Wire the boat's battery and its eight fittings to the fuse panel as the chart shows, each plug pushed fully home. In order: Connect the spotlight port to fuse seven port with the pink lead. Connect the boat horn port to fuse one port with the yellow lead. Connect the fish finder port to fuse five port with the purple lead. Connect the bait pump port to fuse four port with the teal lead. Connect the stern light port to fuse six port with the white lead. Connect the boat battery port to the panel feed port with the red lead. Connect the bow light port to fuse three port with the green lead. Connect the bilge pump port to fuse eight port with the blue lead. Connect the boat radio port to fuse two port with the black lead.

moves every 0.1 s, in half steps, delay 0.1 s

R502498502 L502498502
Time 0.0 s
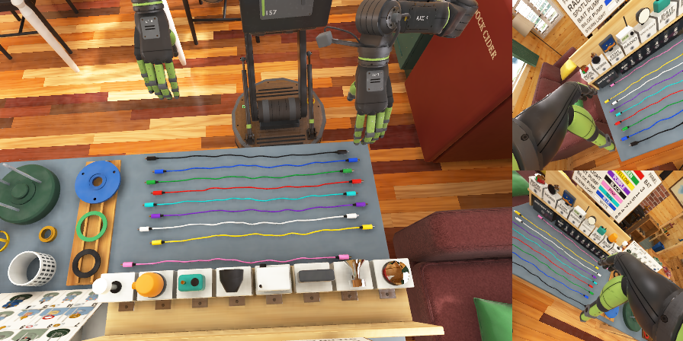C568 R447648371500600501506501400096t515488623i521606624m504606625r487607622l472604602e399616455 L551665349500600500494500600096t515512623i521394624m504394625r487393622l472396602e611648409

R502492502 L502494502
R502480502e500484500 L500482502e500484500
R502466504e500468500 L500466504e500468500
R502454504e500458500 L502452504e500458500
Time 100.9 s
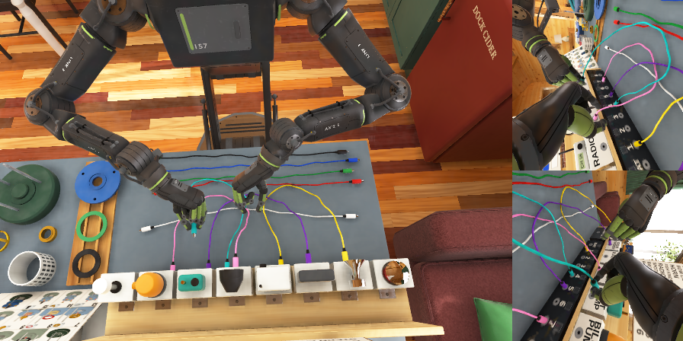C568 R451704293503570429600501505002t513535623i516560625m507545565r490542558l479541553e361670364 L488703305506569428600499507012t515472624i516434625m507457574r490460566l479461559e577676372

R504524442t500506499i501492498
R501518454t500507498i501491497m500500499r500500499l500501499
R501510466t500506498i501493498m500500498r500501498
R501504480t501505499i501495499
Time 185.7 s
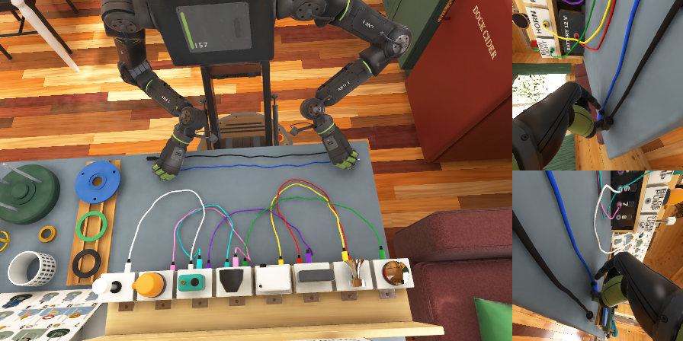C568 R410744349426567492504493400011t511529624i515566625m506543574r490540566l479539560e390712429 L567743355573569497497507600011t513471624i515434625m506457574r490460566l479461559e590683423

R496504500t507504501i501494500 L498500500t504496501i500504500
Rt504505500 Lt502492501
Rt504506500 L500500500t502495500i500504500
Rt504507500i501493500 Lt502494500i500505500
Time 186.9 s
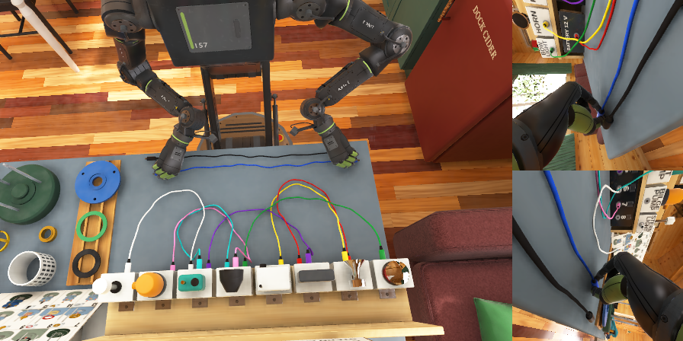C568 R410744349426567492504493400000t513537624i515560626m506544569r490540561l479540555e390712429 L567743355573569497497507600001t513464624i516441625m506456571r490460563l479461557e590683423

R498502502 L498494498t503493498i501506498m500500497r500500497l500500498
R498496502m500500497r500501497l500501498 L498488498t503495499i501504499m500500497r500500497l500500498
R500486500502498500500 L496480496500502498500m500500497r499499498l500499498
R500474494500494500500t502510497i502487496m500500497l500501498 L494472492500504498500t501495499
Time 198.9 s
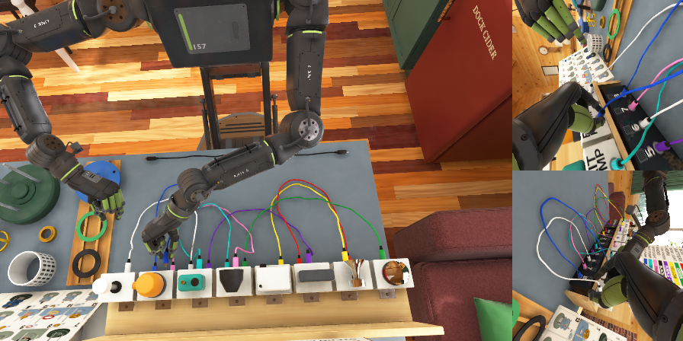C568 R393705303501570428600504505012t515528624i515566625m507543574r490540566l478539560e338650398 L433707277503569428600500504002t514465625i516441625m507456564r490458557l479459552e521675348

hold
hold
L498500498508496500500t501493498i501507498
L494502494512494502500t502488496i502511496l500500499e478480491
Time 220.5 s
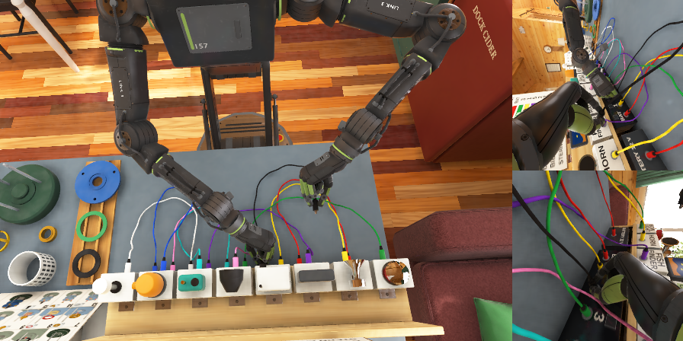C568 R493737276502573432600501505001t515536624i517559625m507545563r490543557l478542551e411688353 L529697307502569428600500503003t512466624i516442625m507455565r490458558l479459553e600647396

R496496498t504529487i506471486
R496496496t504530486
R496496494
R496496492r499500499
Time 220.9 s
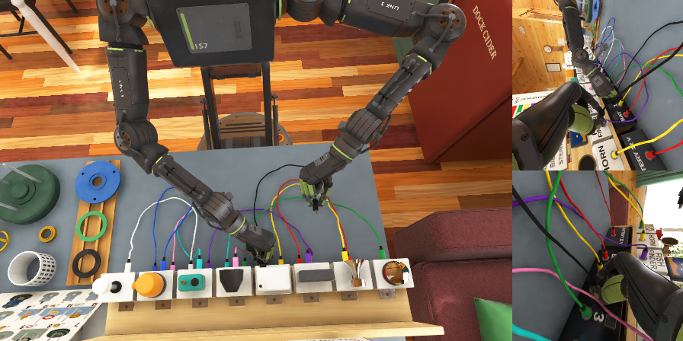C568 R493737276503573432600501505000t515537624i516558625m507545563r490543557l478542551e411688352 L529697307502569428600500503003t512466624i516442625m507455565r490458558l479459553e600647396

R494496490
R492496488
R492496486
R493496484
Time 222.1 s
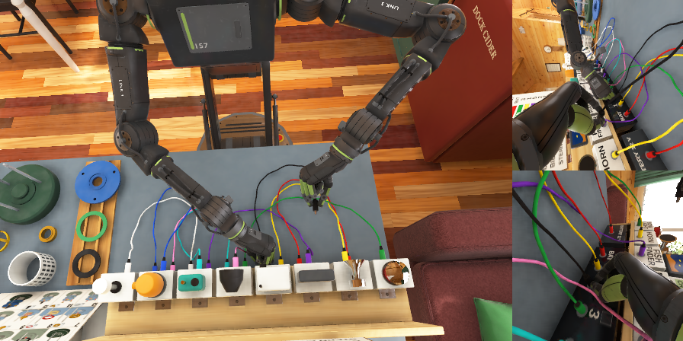C568 R494735273503573431600500505000t518545622i516554624m507545563r489543556l478542551e412686351 L529697307502569428600500503003t512466624i516442625m507455565r490458558l479459553e600648396

Rt498498502i500504501m500499509r500499508l501498507
Rt499500501i500498500
Rt500511496i502487495m500501499r500500499l500500499
Rt500508497i502489497m500500497r500500497
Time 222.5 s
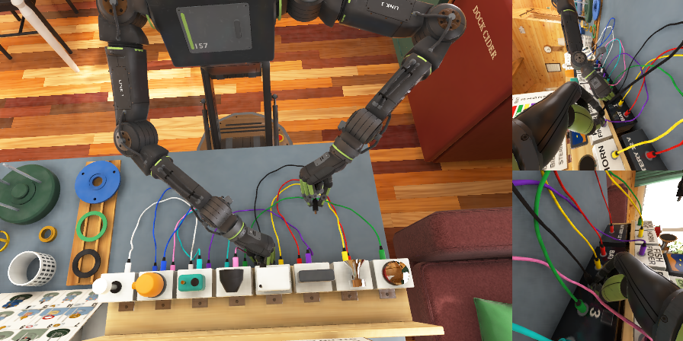C568 R493736272503572431600500505000t516543623i516556625m507543574r490540566l479539559e412686351 L529697307502569428600500503003t512466624i516442625m507455565r490458558l479459553e600647396

Rm500500497l500500497
Ri502490496m500500497r500500497
Rt501509497i502489496m500500497r500501498l500501498
Rt501510496i502487495r500501498
R492506500t501511496m500500498r500501498l500501498
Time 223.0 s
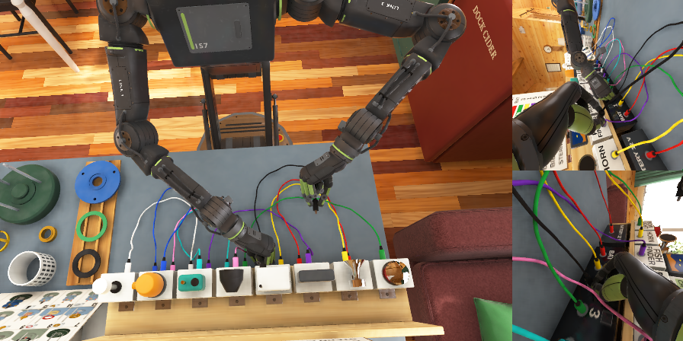C568 R493735272503572431600500505000t516544623i516555625m507544569r490541561l479540556e412686351 L529697307502569428600500503003t512466624i516442625m507455565r490458558l479459553e600647396

R496504500t501512495i503485494
R498502500t501513494i503484493
R498502500t499497502i499503501m500500505r500499504l501499504
R498502500t499496502m500500507r500499506l501499506
Rt499492502i499506501
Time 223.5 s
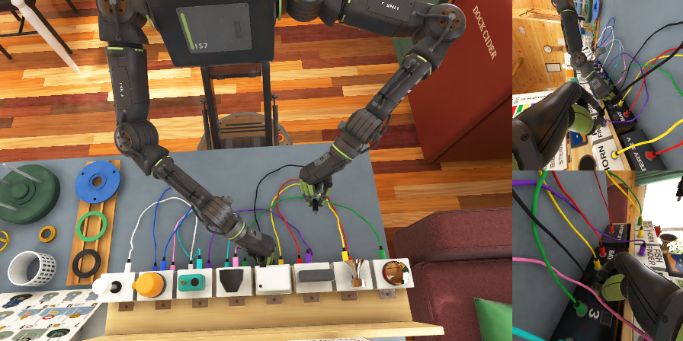C568 R494735272503573431600500505000t516544623i517555625m507544569r490541561l479540555e412686351 L529697307502569428600500503003t512466624i516442625m507455565r490458558l479459553e600647396

Rt499486501i499507500l500500502
Rt499484501i499508500r500500501
Rt499485501i499507500
R496498500t499489500i500506500
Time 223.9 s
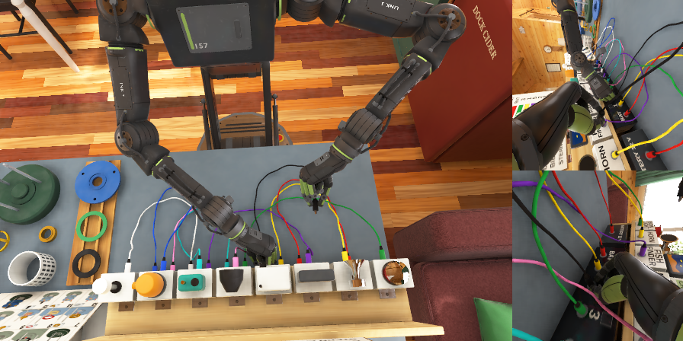C568 R494736273503573431600501505003t516535624i515562625m507544575r490540566l479539560e413686351 L529697307502569428600500503003t512466624i516442625m507455565r490458558l479459553e600647396

R496498500500500500500t498492500
Rt498494500i500504500
Rt498497500
Rt499506499i500494499m500500499r500500499 Lt502494499
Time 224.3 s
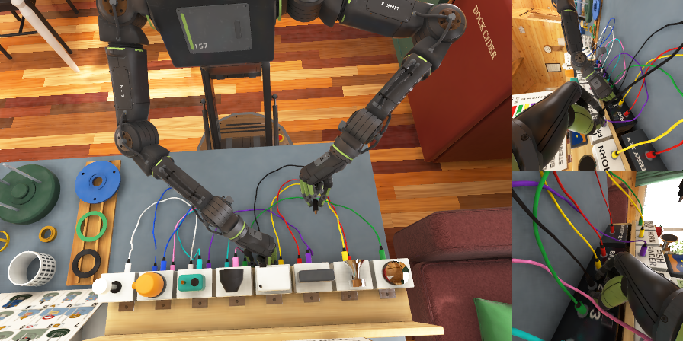C568 R494736273503573432600501505015t516526624i515568625m507544575r490540566l479539560e412686351 L529697307502569428600500503003t512466624i516442625m507455565r490458558l479459553e600647396

Rt500516497i502485497m500500497r500500497l500500498
Rt501526492i503476492
Rt502524491i504479491m500500497r500500497l501500497
Rt499488503i498512503m499500502r500500502l500500502
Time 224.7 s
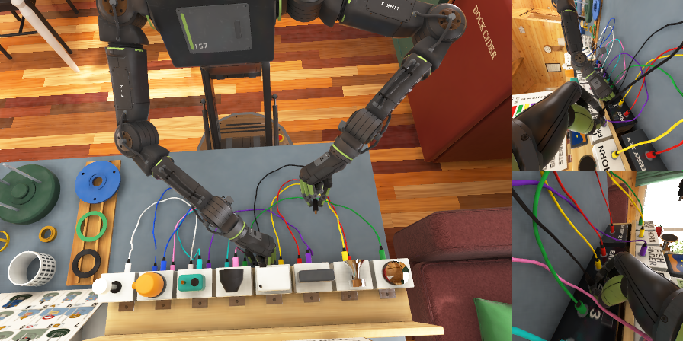C568 R494736272503573431600501505000t516540621i517555622m507544572r490540564l479539558e412686351 L529697307502569428600500503003t513466625i516442625m507455565r490458558l479459553e600647396

Rt499483505i497516504r500500502
Ri497515504
Rt499492502i499505501m500500501r500500501l500500502
hold
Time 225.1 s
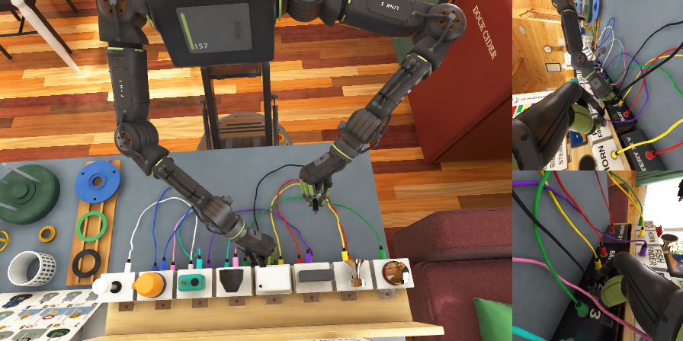C568 R493736273503573431600501505011t516529624i515566625m506544574r490540565l479539560e412686351 L529697307502569428600500503003t513466625i516442625m507455565r490458558l479459553e600647396

Ri499500500
R498498502498500500500t498498500i499499500
R500500506494500500500
R500504512492500500500t497498500l500500499
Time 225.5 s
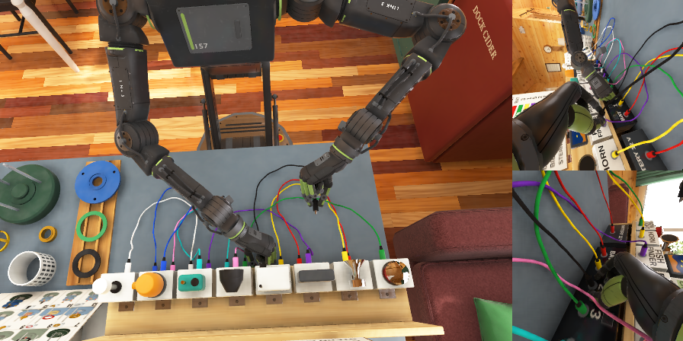C568 R494736273502572431600501505013t516527625i515567626m506544574r490540566l479539561e412687351 L529697307502569428600500503003t513466625i516442625m507455565r490458558l479459553e600647396

R501506516492500500500t498499500
R502506514t500501500i500499500
R500506510t501502500
R498504506
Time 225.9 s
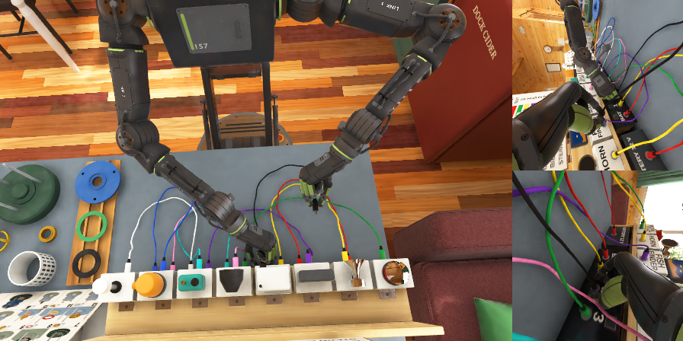C568 R494738275502569428600501505014t514526624i515566626m506544574r490540566l479539560e411690353 L529697307502569428600500503003t513466625i516442625m507455565r490458558l479459553e600647397

hold
R498498502
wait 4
R500496502
hold
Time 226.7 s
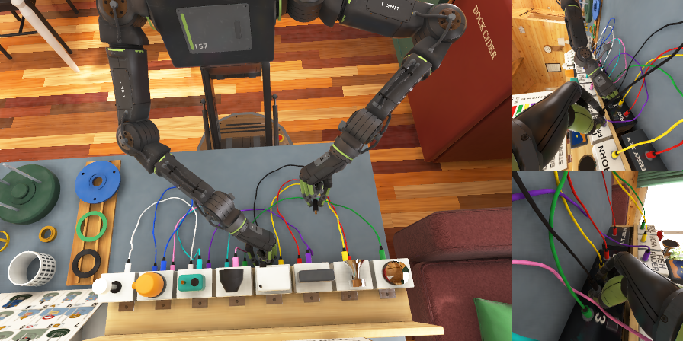C568 R494738275503569428600501505012t514528624i515566626m506544574r490540566l479539560e411690354 L529697307502569428600500503003t513466625i516442625m507455565r490458558l479459553e600647397

R498496502
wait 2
Rt501505500i501494500
hold
Rt500505500i500493500
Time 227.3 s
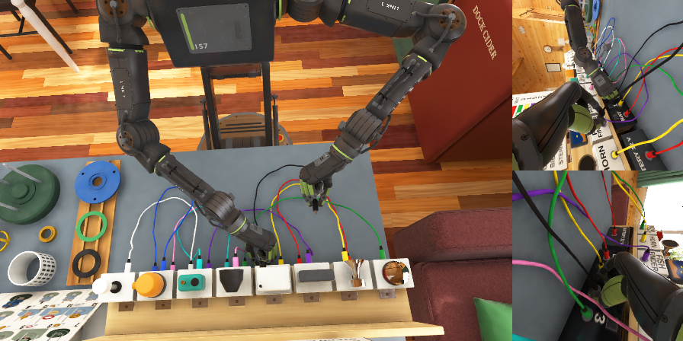C568 R494738275503569428600501505008t515530624i515563626m506544574r490540566l479539560e411690354 L529697307502569428600500503003t513466625i516442625m507455565r490458558l479459553e600647397

Rt500505500i501493500
Rt500500499i501493500
Rt500505499i501494498
Rt501512497i502487496m500500498r500500498l500500498 Lt500494498i501507498
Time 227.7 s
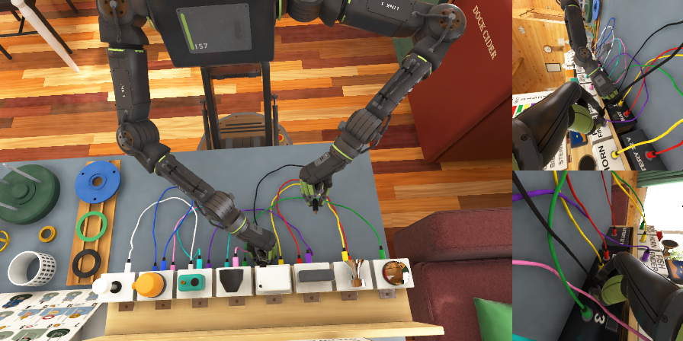C568 R494738275503569428600501505004t515532625i516558627m506544574r490540566l479539560e411690354 L529697307502569428600500503003t513466625i516442625m507455565r490458558l479459553e600647397

Rt502518495i503483493m500500497r500500497
Rt502519494i503482493m500500497l501500497
Rm500500497r500500497
Rm500500497r500500497l501501497
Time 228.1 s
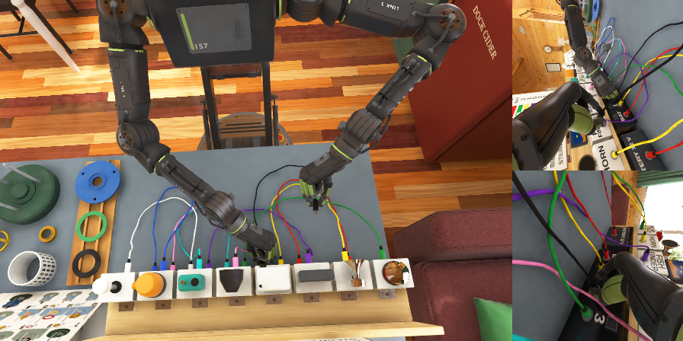C568 R494738275503569428600501505002t515534625i516557626m506544571r490540563l479539557e411690354 L529697307502569428600500503003t512467624i516442625m507455565r490458558l479459553e600647397

Rm500500497
Rm500500497r500500497l500500498
Rt503523492i504477490m500500497l500500498
R498496502t504532486i506469484m500500497r500501497l500500498
R498494500i506468483m500500497l500501498
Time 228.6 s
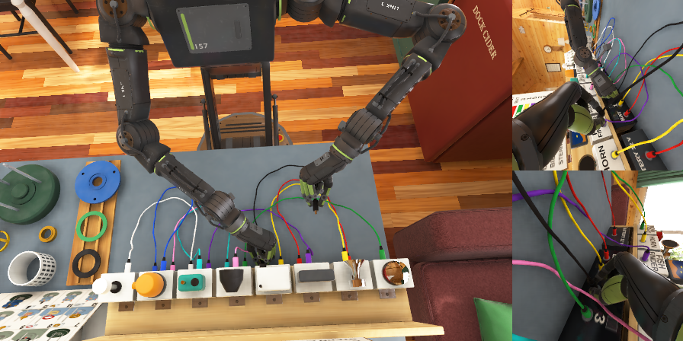C568 R494738275503569428600501505001t515534625i516556626m506544567r491540559l479540554e411690354 L529697307502569428600500503003t512467624i516442625m507455565r490458558l479459553e600647397

Rt504532485m500500497
R498492498m500501498r499501499l500501499
R498492496
R498494492
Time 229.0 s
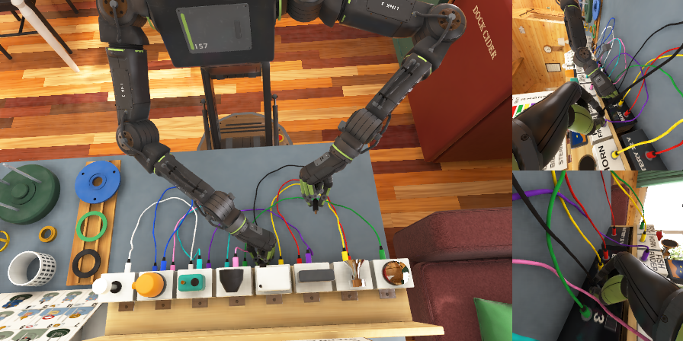C568 R494737275502569428600501505001t515535624i516557626m506545563r490541557l479541552e411690354 L529697307502569428600500503003t512467624i516442625m507455565r490458558l479459553e600647397

R496494490t504532486r500501499l500501499
R494494488
R494496486
R493496484
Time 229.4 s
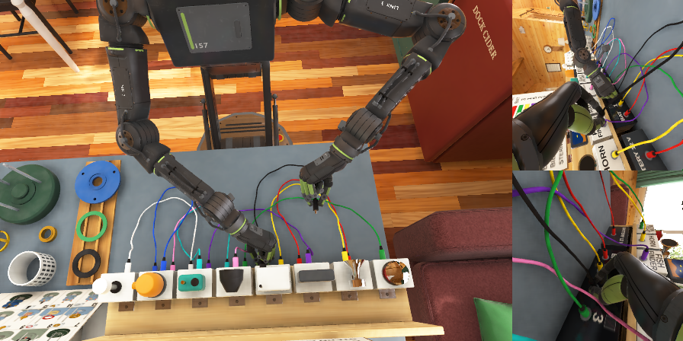C568 R494737275503570428600501505001t517535624i517557626m506545563r490542556l478542551e412689353 L529697308502569428600500503003t512467624i516442625m507455565r490458558l479459553e600647396

R493496484
R491496484496502500500
R491496484
hold
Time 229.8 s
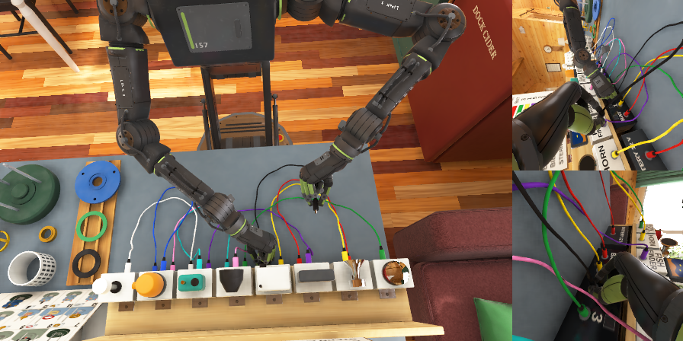C568 R494737274503569428600501505001t518535625i517557626m506545563r490542556l478542551e412689353 L529697308502569428600500503003t512467624i516442625m507455565r490458558l479459553e600648396

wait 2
R490498490
R490498488
R488498488
R488496486
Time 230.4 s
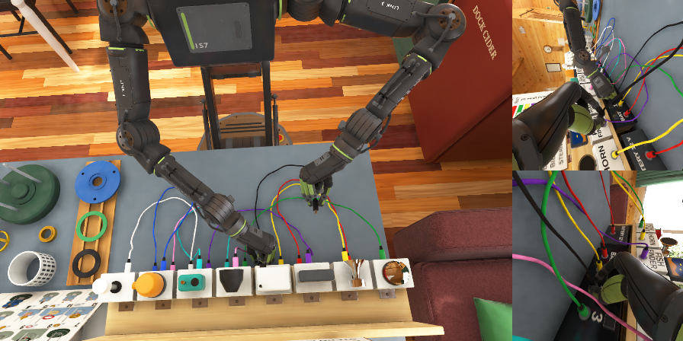C568 R494737273503569428600501505001t518535625i517557626m506545563r490542556l478542551e412688352 L529697307502569428600500503003t512467624i516442625m507455565r490458558l479459553e600648396

hold
hold
R492498492t500529487i505469485m500500499r500501500
R496498496t499525490i504473488
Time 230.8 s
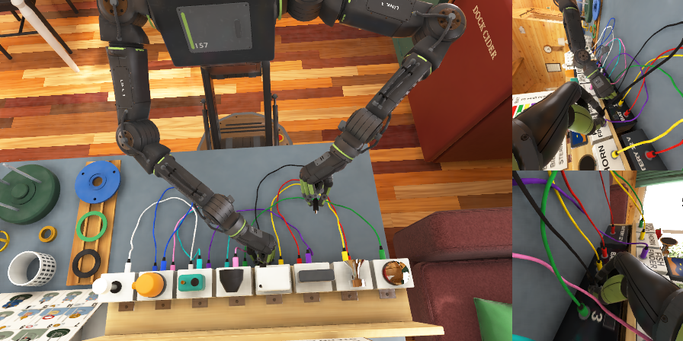C568 R494737273503569428600501505001t519535625i517557626m506545563r490542556l478542551e412688352 L529697308502569428600500503003t512467624i516442625m507455565r490458558l479459553e600648396

R498498498t499523491i504476489 Lt502493499i501506498
R500498500t499521492i503477490
Rt498515495i502484494m500500502r500499502l500499501
Rt498503498i500498498m500498506r500499504l501499502
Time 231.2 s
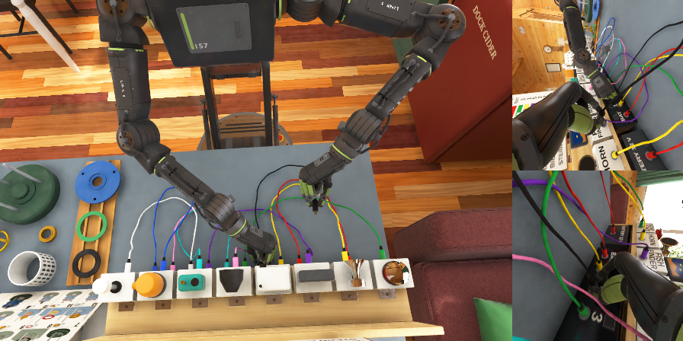C568 R494737273503569428600501504002t518534625i517557626m506545562r490543556l478542551e412689353 L529697307502569428600500503003t513467625i516442625m507455565r490458558l479459553e600647396

Rt497495499i498508499m500499510r500498508l501498507
Rt498494499i499509499m500499508r500499505l500498505
Rt498494500i499509499m500500505l500499503
Ri499504500m500500502r500500502l500500502
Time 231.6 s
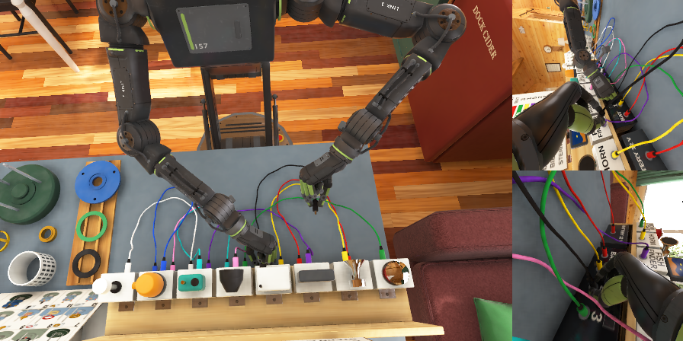C568 R494737273502569427600501504007t516531624i516562625m506544572r490541563l479540557e412689353 L529697307502569428600500503003t513466625i516442625m507455565r490458558l479459553e600647396

Rm500500502
Rm500500501
R498496506t500500501i500499500r500499502l500500501
R498494510t500501500
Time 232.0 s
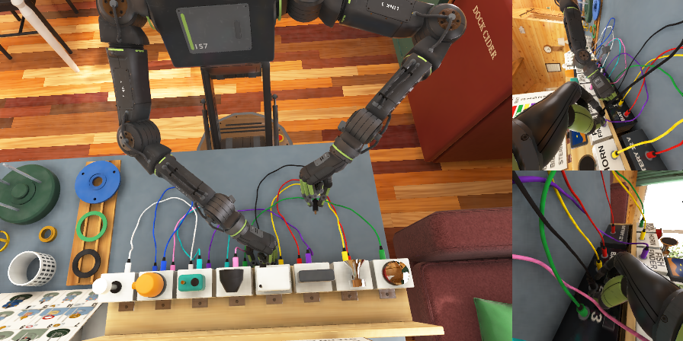C568 R494737273502568427600501504013t515527624i515567625m506543574r490541565l479540558e413689353 L529697307502569428600500503003t513466625i516442625m507455565r490458558l479459553e600647397

R495488516
R493480522 L496496502
R491470534 L492496502
R485460546 L486496502
